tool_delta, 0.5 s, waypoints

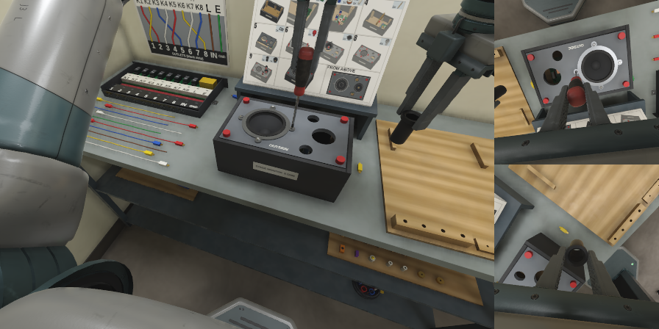R 344 286 370, 0 100 0, 19 0 -98, 41. L 118 214 452, 0 100 0, -92 0 40, 28. Base. Camera 1322, 0 77 64, 100 0 0

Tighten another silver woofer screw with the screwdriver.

R501500499500500500490 L500500492500500499490 B500500500
